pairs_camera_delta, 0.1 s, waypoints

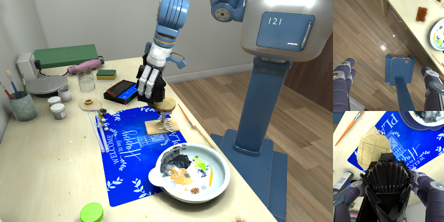R -50 -78 696, -28 74 61, -34 52 -78, 73, tips 0 -49 146, 12 41 147, -12 42 147. L 451 -62 376, 0 82 57, -91 -24 35, 126, tips 0 75 145, 12 -74 147, -12 -74 147. Camera 521, 1 -83 -56

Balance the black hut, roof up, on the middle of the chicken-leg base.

R: position x=+42 y=-7 z=+25 rotation rx=+0.1 ry=+6.9 rz=+3.8 grip=-15 thumb thumb_x=+0 thumb_y=+9 thumb_z=+0 index index_x=+0 index_y=-8 index_z=+0 middle middle_x=+0 middle_y=-8 middle_z=+0 | L: position x=+0 y=+1 z=-1 rotation rx=-0.1 ry=-0.1 rz=+0.1
